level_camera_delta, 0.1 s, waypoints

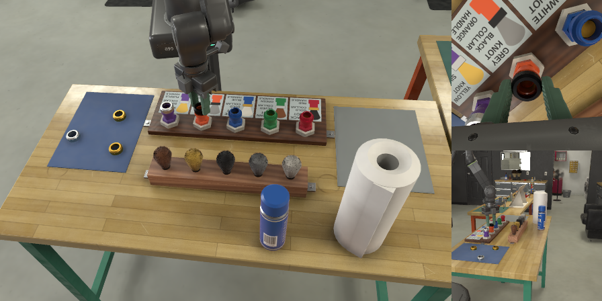R -112 711 744, 0 100 0, 68 0 -73, 35. Camera 1566, -5 77 64, 100 6 0

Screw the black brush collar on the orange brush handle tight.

R500501500501578500492
